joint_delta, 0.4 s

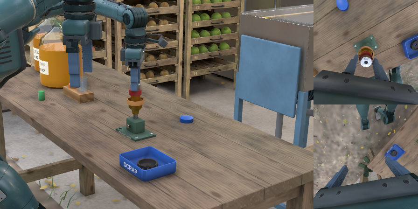R joints 114 51 -85 119 -65 102 -108, 353 -184 327, 1 0 -100, 0 100 0, 110. L joints 99 67 -102 114 92 -85 -135, 408 304 163, 0 0 -100, -2 -100 0, 43. Torso joints 322. Base. Camera 606 -1254 622, -8 95 -32, 100 9 1

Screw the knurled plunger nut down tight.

R503499502497503503499500 L531501469504507511988500 T497 B500500500
